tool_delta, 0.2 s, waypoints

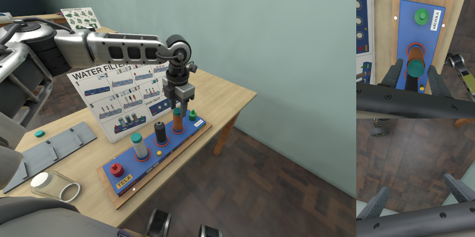R 491 236 89, 0 100 1, 17 -1 98, 110. L 0 315 351, 1 100 1, 62 1 -78, 50. Base. Head 15 46. Camera 465, 0 72 70, 100 0 0

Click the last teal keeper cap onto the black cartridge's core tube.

R500500500 L500500500 B500500500 E500500
